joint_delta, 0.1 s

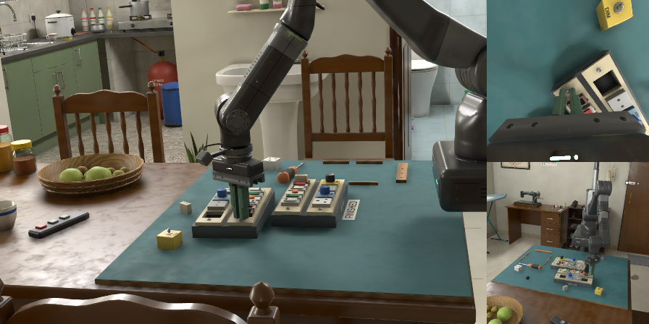R joints -17 60 82 0 38 -41, 584 91 64, 0 0 -100, 84 -54 0, 7. Torso joints 526. Base. Camera 271 1503 573, 20 -94 -26, -98 -19 -7

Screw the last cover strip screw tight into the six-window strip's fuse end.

R500503495502502778493 B500500500
